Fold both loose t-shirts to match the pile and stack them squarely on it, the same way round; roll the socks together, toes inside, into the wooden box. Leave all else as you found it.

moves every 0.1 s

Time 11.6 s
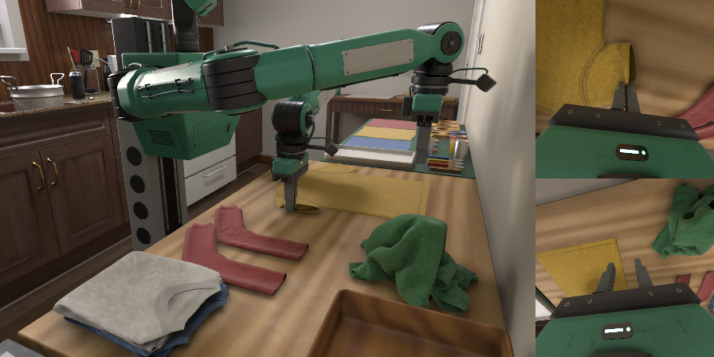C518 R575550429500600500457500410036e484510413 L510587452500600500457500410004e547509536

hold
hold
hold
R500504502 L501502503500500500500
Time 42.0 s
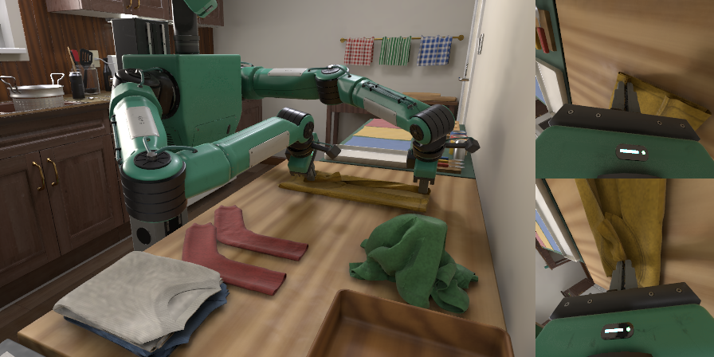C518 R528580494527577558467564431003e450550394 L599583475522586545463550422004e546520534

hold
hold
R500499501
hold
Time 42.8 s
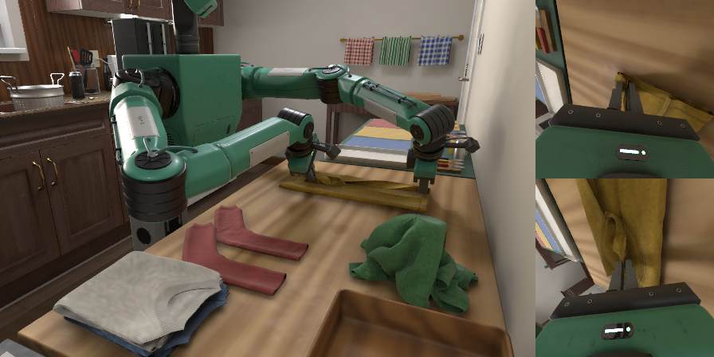C518 R528580494527577558467564431005e451550394 L599583476522586545463550422011e547520535

R499499499500500500510 L500499503500500500504
R499499499
R498500499500500499508 L499499501
R497500497 L497498499
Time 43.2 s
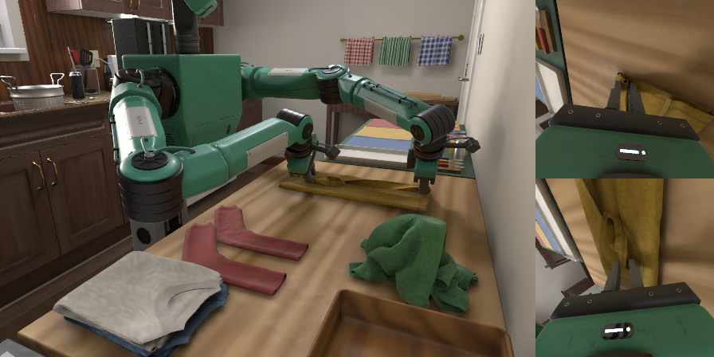C518 R527580493528576558468565431017e449550394 L599583476521586546463550422015e547520535

R497499495 L496498497500500500503
R496499494 L496498496
R496499493500500501503 L496498495
R496499493 L496497496
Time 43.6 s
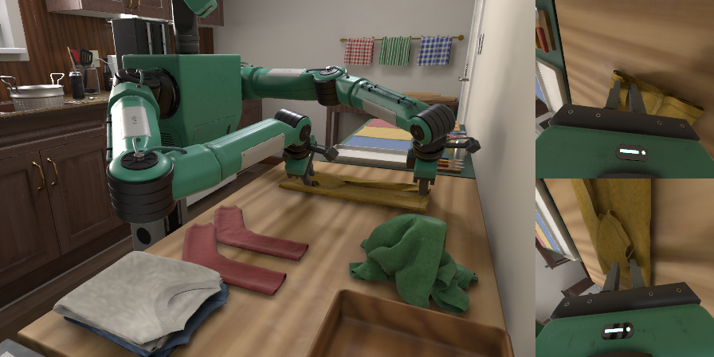C518 R526580490527576559467565431020e446549392 L598582473521586546463550422018e545521532

R496499493 L496497497499500500504
R495498494 L497496497497500501500
R495495494500500500504 L497493498496500501500
R495491494 L497490499496500502500
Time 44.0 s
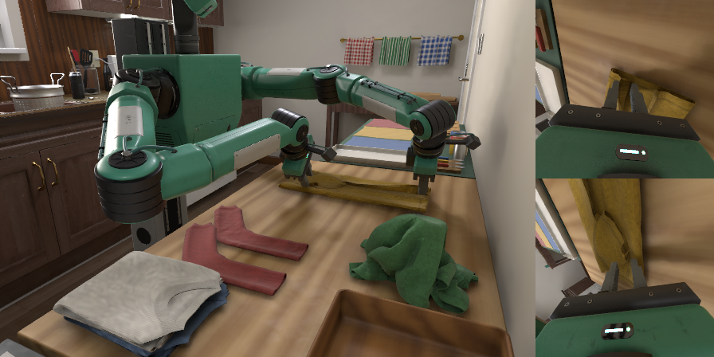C518 R524579486527576559467565431024e442548391 L597580471520588542462547420022e545520532

R495488494 L496488499496500502504
R495487493 L496486500495500502500e505490506
R496490495 L497489501496500502500e502489505
R498495499 L498494502e499496500
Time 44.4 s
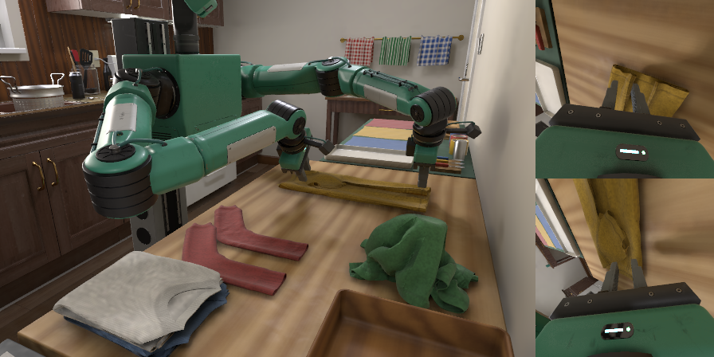C518 R522575483527576559467565431024e439546389 L595576471518591537461541418026e547515535

R499498501499500500503 Le498503497
R500499501 L500499501
hold
hold
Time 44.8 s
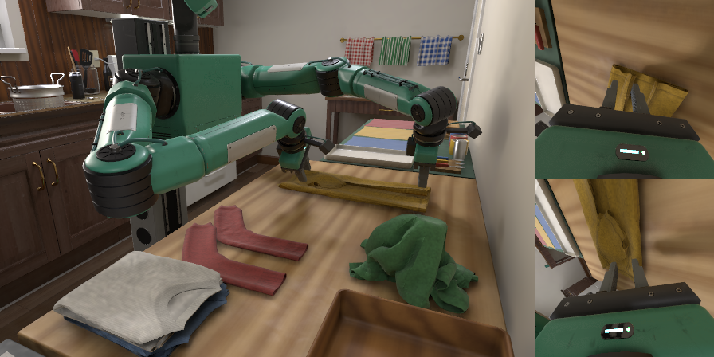C518 R522575483527577558467564431027e439545389 L596576471517591537461541418026e547515535

hold
hold
hold
L499499504
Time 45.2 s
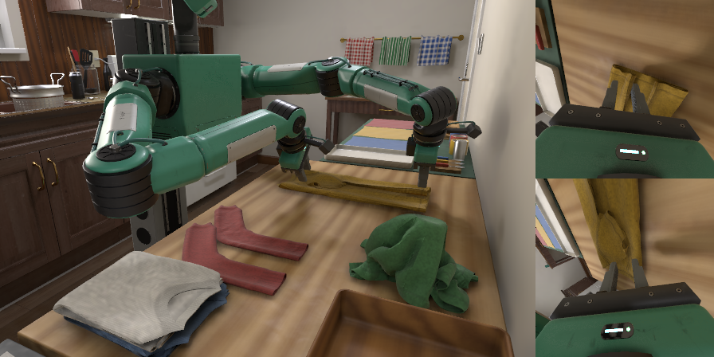C518 R522575483527577558467564431027e439545389 L596576471517591537461541418026e547515535

hold
L500499503
hold
hold
